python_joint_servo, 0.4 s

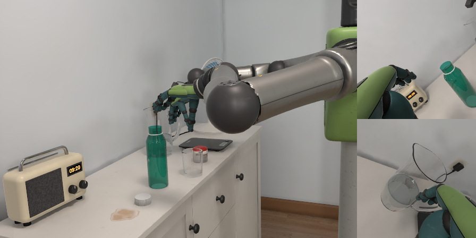R joints 76 37 -76 66 48 -69 58, 733 -315 154, -1 0 -100, 91 -41 -1, 96, tips 15 -12 123, 21 101 126, 4 106 125, -12 107 122, -29 104 102. L joints 75 61 -78 135 26 -64 71, 521 153 276, 44 -11 -89, -86 22 -46, 96, tips 15 12 123, 21 -106 124, 4 -106 125, -13 -107 122, -28 -104 102. Camera 18 1201 499, 42 -89 -19, -91 -42 -5
right.servo_j([1.324, 0.652, -1.333, 1.157, 0.831, -1.196, 1.009])
right.gripper.move(0.096)
right.move_thumb(0.015, -0.012, 0.123)
right.move_index(0.021, 0.101, 0.126)
right.move_middle(0.004, 0.106, 0.125)
right.move_ring(-0.012, 0.107, 0.122)
right.move_little(-0.029, 0.104, 0.102)
left.servo_j([1.317, 1.063, -1.357, 2.351, 0.455, -1.117, 1.231])
left.gripper.move(0.096)
left.move_thumb(0.015, 0.012, 0.123)
left.move_index(0.021, -0.106, 0.124)
left.move_middle(0.004, -0.106, 0.125)
left.move_ring(-0.013, -0.107, 0.122)
left.move_little(-0.028, -0.104, 0.102)

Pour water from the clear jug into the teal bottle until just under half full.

right.servo_j([1.364, 0.606, -1.317, 1.073, 0.797, -1.278, 1.083])
right.move_index(0.021, 0.109, 0.123)
right.move_ring(-0.013, 0.107, 0.122)
right.move_little(-0.028, 0.105, 0.102)
